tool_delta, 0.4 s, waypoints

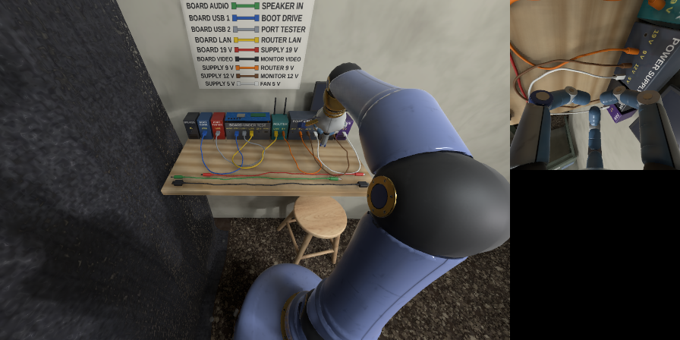R 254 341 536, 20 87 46, 30 -50 81, 17, tips 0 -16 132, 14 8 133, -14 8 132. Base. Head 0 44. Camera 440, 0 69 72, 100 0 0

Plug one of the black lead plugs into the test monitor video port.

R470472484513488439501t500500500i500500500m500500500 B500500500
